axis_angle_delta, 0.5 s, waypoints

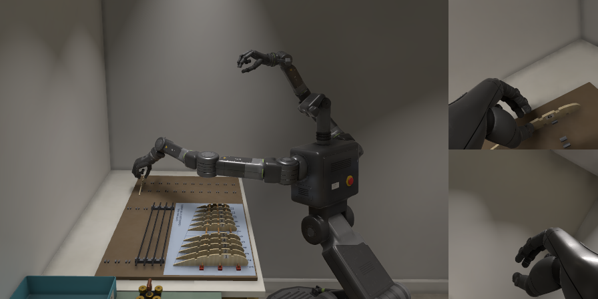R 412 181 626, 23 76 -61, 19 58 79, 14, tips 15 32 125, 23 62 125, 7 61 125, -10 40 66, -22 40 59. L 710 548 75, 22 -7 -97, -58 -81 -7, 15, tips 15 -32 124, 23 -62 125, 6 -62 125, -10 -40 66, -21 -39 59. Base. Camera -977 1387 820, 74 -60 -31, -62 -79 4

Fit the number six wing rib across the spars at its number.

right gripper: 1.5; thumb: 0.0 0.0 -0.1; index: 0.0 0.0 0.0; middle: 0.0 0.1 0.0; ring: 0.0 0.0 -0.1; little: 0.0 0.0 0.0
left position: -0.1 0.0 -2.7; rotation: -0.10 0.09 0.99 0.5; gripper: 1.5; thumb: 0.0 0.0 0.0; middle: 0.0 0.0 0.1; ring: 0.0 0.0 0.0; little: 0.0 0.0 0.0
base: 0.0 0.0 0.0
